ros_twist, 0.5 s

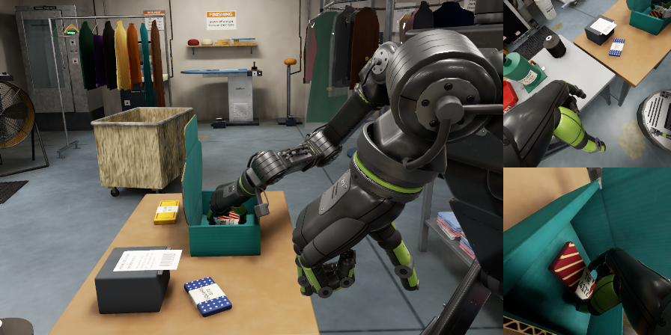R 417 -379 22, -18 -49 -85, 93 -36 1, 34, tips 15 13 125, 15 81 126, 6 44 69, -10 41 61, -21 40 55. L 482 260 225, -36 -4 -93, -73 63 26, 62, tips 15 5 124, 16 -99 125, 6 -43 74, -10 -40 66, -21 -39 60. Base. Camera 713 570 458, -35 -90 -28, -93 37 -2

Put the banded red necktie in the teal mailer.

right_twist: {linear: {x: 0.007, y: 0.013, z: 0.093}, angular: {x: 0.36, y: 0.28, z: 0.66}}
right_gripper: {position: 0.036}
right_thumb: {thumb_x: -0.002, thumb_y: -0.025, thumb_z: 0.002}
right_index: {index_x: -0.002, index_y: 0.023, index_z: 0.002}
right_middle: {middle_x: 0.000, middle_y: 0.000, middle_z: 0.000}
right_ring: {ring_x: 0.000, ring_y: 0.000, ring_z: 0.001}
right_little: {little_x: 0.000, little_y: 0.000, little_z: 0.000}
left_twist: {linear: {x: 0.000, y: -0.001, z: 0.000}, angular: {x: 0.00, y: 0.00, z: 0.00}}
left_gripper: {position: 0.062}
left_thumb: {thumb_x: 0.000, thumb_y: 0.000, thumb_z: 0.000}
left_index: {index_x: 0.000, index_y: 0.000, index_z: 0.000}
left_middle: {middle_x: 0.000, middle_y: 0.000, middle_z: 0.000}
left_ring: {ring_x: 0.000, ring_y: 0.000, ring_z: 0.000}
left_little: {little_x: 0.000, little_y: 0.000, little_z: 0.000}
cmd_vel: {linear: {x: 0.000, y: 0.000}, angular: {z: 0.000}}
